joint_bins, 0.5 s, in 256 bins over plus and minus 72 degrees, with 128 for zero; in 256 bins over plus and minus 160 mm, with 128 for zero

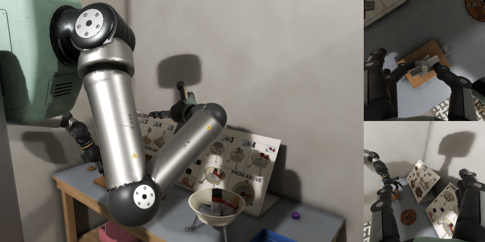R joints -27 18 41 134 -62 12 115, 433 -260 409, 76 64 -7, 64 -72 26, 126, tips 0 -75 145, 23 74 147, 0 74 147, -23 74 147. L joints 31 30 -49 77 -52 -29 129, 563 111 54, 25 -37 -89, -85 -53 -2, 30, tips 0 25 145, 23 -78 145, 0 -23 147, -23 -79 145. Torso joints 920. Base. Camera -503 -610 621, 92 31 -25, 32 -95 0

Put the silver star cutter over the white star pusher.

128 128 128 128 128 128 128 255 128 128 128 128 128 128 128 128 128 128 128 128 127 127 127 125 131 129 125 32 128 128 128 128 128 128 128 128 128 128 128 128 128 128 128 128
